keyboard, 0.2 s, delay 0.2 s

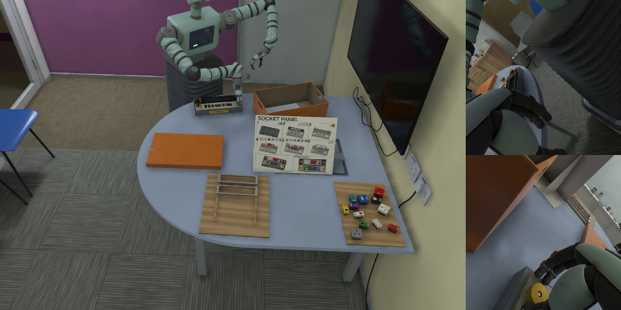R 59 1360 1944, 0 100 -1, 5 -1 -100, 33, tips 12 16 104, 20 62 105, 5 62 105. L 182 1289 2262, -1 100 0, 89 0 45, 37, tips 13 -14 104, 20 -64 106, 5 -64 105. Base. Camera 1419, 1 68 73, 100 -2 0

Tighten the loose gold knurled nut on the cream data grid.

R> w1 q14 x1
